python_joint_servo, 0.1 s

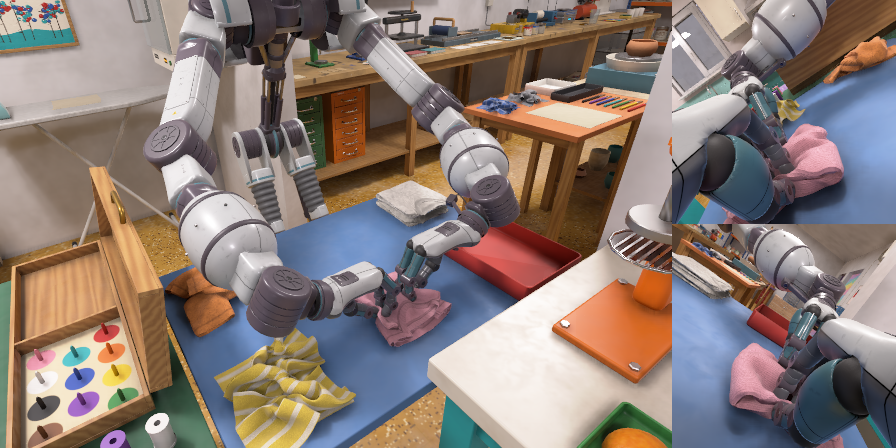R joints 78 33 -56 43 126 -80 -99, 825 -240 20, 1 46 -89, 1 89 46, 0, tips 24 53 150, 31 72 155, 6 69 153. L joints 79 11 -61 51 113 -58 -79, 822 -145 23, -1 -43 -90, 0 90 -43, 0, tips 23 -53 150, 31 -73 154, 5 -69 153. Torso joints 484. Base. Camera 1302 -621 585, -73 46 -51, 55 83 -5
right.servo_j([1.361, 0.574, -0.969, 0.751, 2.199, -1.403, -1.721])
right.gripper.move(0.000)
right.move_thumb(0.024, 0.053, 0.150)
right.move_index(0.031, 0.072, 0.155)
right.move_middle(0.006, 0.069, 0.153)
left.servo_j([1.373, 0.189, -1.061, 0.882, 1.970, -1.015, -1.379])
left.gripper.move(0.000)
left.move_thumb(0.023, -0.053, 0.150)
left.move_index(0.031, -0.073, 0.154)
left.move_middle(0.005, -0.069, 0.153)
torso.move(0.484)
base.move(0.000, 0.000, 0.000)

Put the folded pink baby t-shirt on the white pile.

right.servo_j([1.365, 0.572, -0.974, 0.751, 2.192, -1.404, -1.720])
right.move_thumb(0.026, 0.079, 0.138)
right.move_index(0.029, 0.049, 0.145)
right.move_middle(0.007, 0.061, 0.149)
left.servo_j([1.376, 0.186, -1.064, 0.877, 1.967, -1.016, -1.377])
left.move_thumb(0.025, -0.078, 0.138)
left.move_index(0.029, -0.049, 0.144)
left.move_middle(0.006, -0.060, 0.149)
